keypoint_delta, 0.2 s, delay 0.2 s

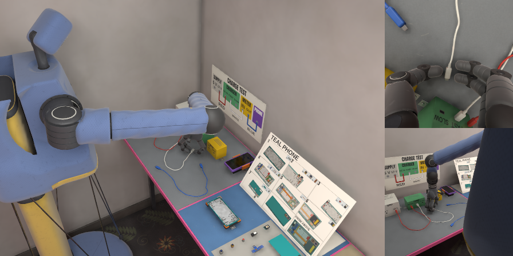R -6 1440 1625, -6 100 1, -93 -6 36, 24, tips 0 -24 159, 15 22 160, -15 23 160. Camera 1447, 0 62 79, 100 0 0

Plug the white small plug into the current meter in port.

R501504499495500502503500498t500500500i500500499m500500500
